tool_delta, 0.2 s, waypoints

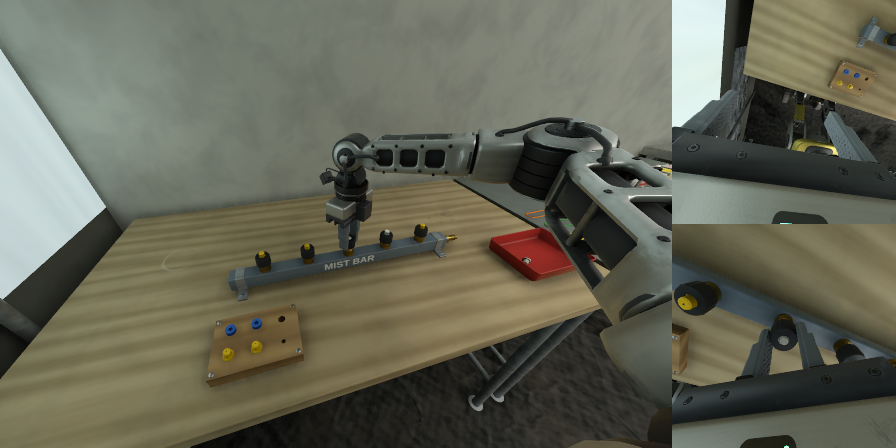R 31 336 420, 0 100 0, 61 0 79, 30. L -398 43 128, 0 100 0, 94 0 35, 110. Base. Head -20 34. Camera 416, 0 57 82, 100 0 0

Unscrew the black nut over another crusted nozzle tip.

R500500500500500499490 B500500500
